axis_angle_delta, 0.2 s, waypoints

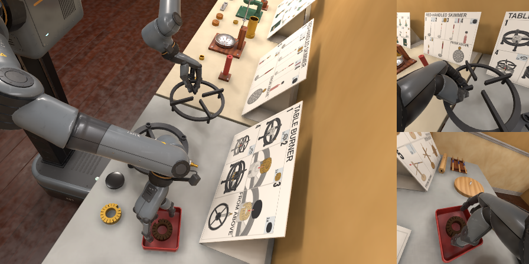R 599 -431 829, 29 -13 -95, -49 -87 -4, 46, tips 17 3 124, 27 89 125, 6 44 69, -13 41 61. L 563 35 917, 30 -44 -85, -76 -64 6, 0, tips 17 -38 123, 24 -56 125, 6 -54 125, -14 -43 56. Camera 675 -657 1571, -5 61 -79, 96 24 12

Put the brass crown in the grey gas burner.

right position: -2.1 0.4 2.2; rotation: -0.26 -0.33 -0.91 6.0; gripper: 4.7; thumb: 0.0 -0.1 0.0; index: 0.0 0.1 0.0; middle: 0.0 0.0 0.5; ring: 0.0 0.0 0.5
left position: -0.1 0.0 0.3; rotation: -0.70 -0.71 0.05 0.6; gripper: 0.0; thumb: 0.7 -3.3 -1.8; index: -0.2 2.2 -1.1; middle: 0.0 1.0 -0.6; ring: 0.0 0.0 0.1
